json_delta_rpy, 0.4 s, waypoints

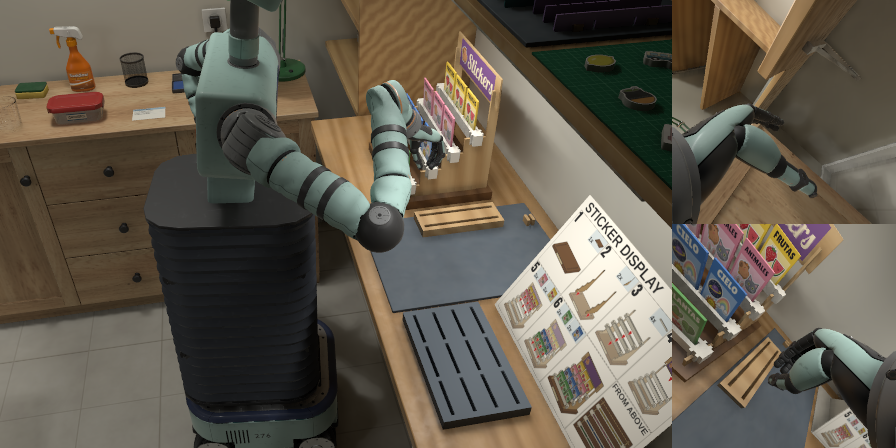R 427 -127 1046, 2 1 -100, 98 22 3, 10, tips 12 28 105, 17 51 105, 3 51 105. L 66 376 729, 47 33 -82, -67 -47 -57, 81, tips 13 10 103, 18 -89 104, 3 -90 105. Base. Camera 172 -1349 1844, 4 79 -62, 100 -5 -1

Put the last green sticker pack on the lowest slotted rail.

{"done": true}
